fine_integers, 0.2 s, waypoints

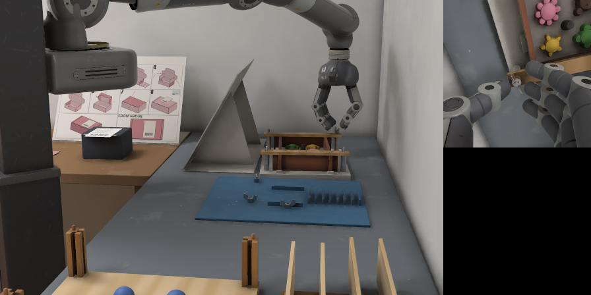R 817 -9 106, 0 0 -100, -55 83 0, 17, tips 0 -21 176, 30 19 178, 0 20 178, -30 20 178. Base. Camera -450 -1319 453, 54 81 -23, 83 -55 -1
81724,-908,10592,-9028,30080,-76,1724,0,-2095,17552,3034,1927,17776,0,1959,17767,-3034,1999,17751,0,0,0

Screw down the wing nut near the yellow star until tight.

81723,-907,10555,-8993,30084,-84,627,0,-1152,17218,3034,1359,17641,0,1392,17631,-3034,1429,17615,-3,0,5
